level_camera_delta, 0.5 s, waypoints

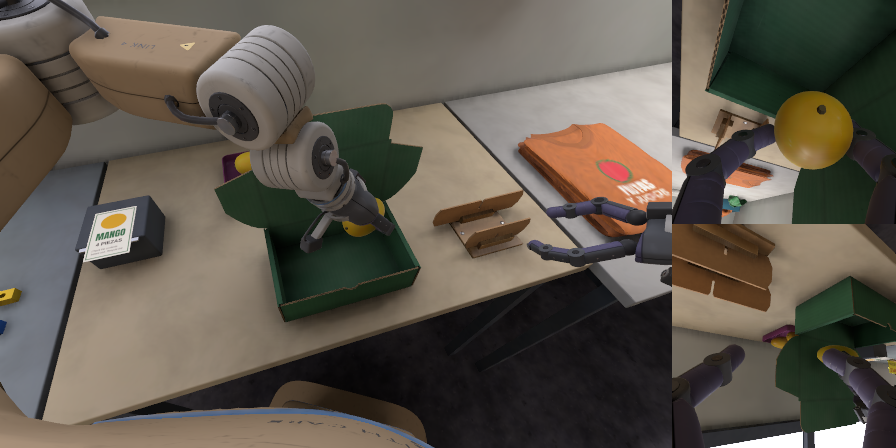R 314 351 258, -60 62 51, -65 0 -76, 63, tips 0 -40 146, 0 40 147. L 61 391 302, 43 85 31, -73 13 67, 48, tips 0 52 148, 0 -12 145. Base. Head 13 52. Camera 526, 0 80 61, 100 0 0

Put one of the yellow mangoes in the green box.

R499500500500500500501t500500500i500501500 L507500504502498500485t500493501i500512494 B500500500
